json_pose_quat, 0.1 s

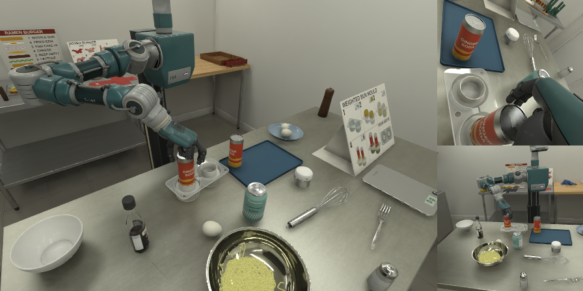R 461 -285 150, 0 0 -100, 77 64 0, 69, tips 15 5 124, 24 88 126, 6 89 126, -10 39 62, -22 39 56. Base. Camera 887 -652 568, -52 65 -55, 77 64 3
{"arm": {"position": [0.461, -0.285, 0.150], "rotation": [0.000, 0.424, 0.906, -0.001], "gripper": 0.069, "thumb": [0.015, 0.005, 0.124], "index": [0.024, 0.088, 0.126], "middle": [0.006, 0.089, 0.126], "ring": [-0.010, 0.039, 0.062], "little": [-0.022, 0.039, 0.056]}, "base": [0.000, 0.000, 0.000]}

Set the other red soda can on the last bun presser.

{"arm": {"position": [0.462, -0.285, 0.165], "index": [0.024, 0.089, 0.126], "ring": [-0.010, 0.039, 0.064], "little": [-0.022, 0.039, 0.058]}}
